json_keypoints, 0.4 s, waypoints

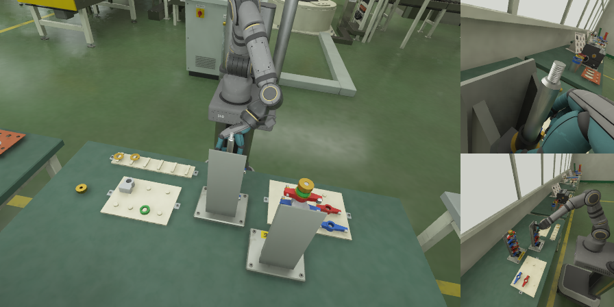R 544 44 222, 46 6 -89, 18 -98 2, 22, tips 13 15 104, 13 63 105, 6 37 61. Base. Camera 1080 92 721, -75 -6 -66, -17 98 10
{"arm": {"points": [489.8, 36.4, 328.6, 540.7, 65.0, 221.6, 548.2, 23.2, 222.4], "thumb": [13.1, 14.7, 104.4], "index": [12.7, 63.0, 105.2], "middle": [5.7, 36.5, 61.3]}, "base": [0.0, 0.0, 0.000]}

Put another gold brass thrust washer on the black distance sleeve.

{"arm": {"points": [438.5, -13.3, 317.0, 490.2, 16.4, 210.7, 498.2, -25.7, 211.4], "thumb": [13.2, 13.9, 104.4], "index": [12.8, 62.6, 105.2], "middle": [5.7, 36.7, 61.9]}, "base": [-0.1, -0.2, 0.001]}
